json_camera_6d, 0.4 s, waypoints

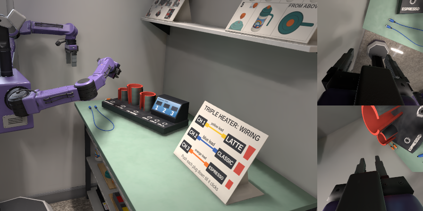R -260 -204 1866, 17 13 98, -41 91 -4, 31. L -572 -278 1926, -6 94 32, 57 30 -76, 94. Base. Camera 688, 6 -94 -32
{"right": {"position": [-0.260, -0.204, 1.866], "rotation": [0.895, 0.394, -0.210, -0.411, 0.910, -0.045], "gripper": 0.031}, "left": {"position": [-0.572, -0.278, 1.926], "rotation": [0.816, -0.136, 0.562, 0.574, 0.300, -0.762], "gripper": 0.094}, "base": [0.000, 0.000, 0.000]}

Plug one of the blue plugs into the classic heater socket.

{"right": {"position": [-0.340, -0.110, 1.914], "rotation": [0.531, 0.789, -0.308, -0.841, 0.448, -0.303], "gripper": 0.031}, "left": {"position": [-0.572, -0.278, 1.926], "rotation": [0.816, -0.136, 0.562, 0.574, 0.299, -0.762], "gripper": 0.094}, "base": [0.000, 0.000, 0.000]}
